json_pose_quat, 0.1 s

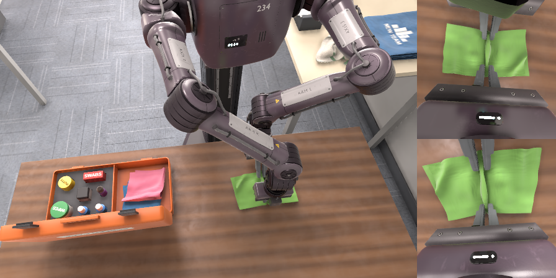R 488 -5 14, -5 1 -100, 13 99 0, 8. L 397 6 18, 58 -8 -81, -14 -99 0, 9. Base. Camera 740 -258 939, -49 11 -86, 25 97 -2
{"right": {"position": [0.488, -0.005, 0.014], "rotation": [0.024, -0.067, -0.997, -0.002], "gripper": 0.008}, "left": {"position": [0.397, 0.006, 0.018], "rotation": [0.022, 0.950, -0.065, 0.306], "gripper": 0.009}, "base": [0.000, 0.000, 0.000]}

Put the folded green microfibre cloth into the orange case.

{"right": {"position": [0.488, -0.005, 0.010], "rotation": [0.026, -0.067, -0.997, -0.002], "gripper": 0.005}, "left": {"position": [0.397, 0.006, 0.016], "rotation": [0.023, 0.950, -0.064, 0.304], "gripper": 0.004}}
